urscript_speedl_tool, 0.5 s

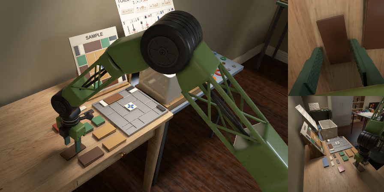R -201 861 748, 0 100 0, 80 0 -59, 50. Base. Camera 890, 6 61 79, 100 -10 0

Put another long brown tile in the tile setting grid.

speedl(in_tool([0.000, 0.000, 0.028, 0.00, 0.00, 0.07]), a=5)
rq_move(124)
set_base([0.000, 0.000, 0.000])
